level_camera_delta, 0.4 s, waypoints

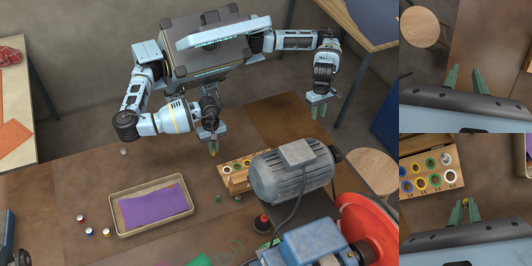R 42 1156 831, 9 97 -23, -93 0 -36, 15. L 495 1127 990, 10 96 -24, -93 1 -37, 32. Base. Camera 1239, -1 78 62, 100 1 0

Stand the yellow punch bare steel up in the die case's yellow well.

R625497455499500500485 L500500500 B500500500
